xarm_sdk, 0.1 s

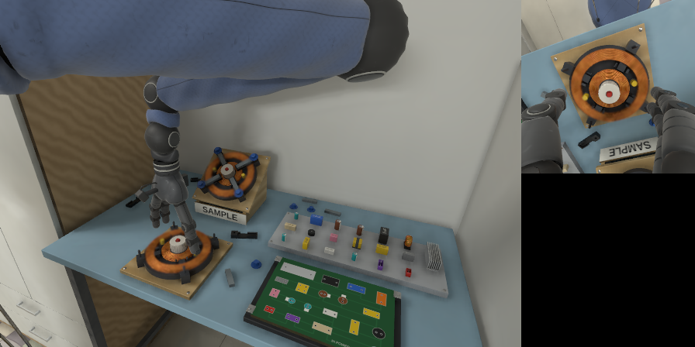R 511 -164 97, 0 -1 -100, 20 98 -1, 145, tips 0 -84 179, 15 83 181, -15 83 180. Base. Camera 87 -697 583, 76 48 -44, 54 -84 1
arm.set_servo_cartesian([511.1, -164.4, 96.8, -179.5, 0.3, 168.6])
arm.set_gripper_position(809)
arm.move_thumb(0.0, -84.4, 179.5)
arm.move_index(15.2, 83.1, 180.5)
arm.move_middle(-15.2, 82.8, 180.0)
base.move(0.0, 0.0, 0.0)

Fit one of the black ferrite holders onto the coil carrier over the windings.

arm.set_servo_cartesian([511.0, -164.3, 96.8, -179.5, 0.3, 168.6])
arm.set_gripper_position(850)
arm.move_thumb(0.0, -93.5, 176.5)
arm.move_index(15.2, 91.0, 178.5)
arm.move_middle(-15.2, 89.9, 178.2)
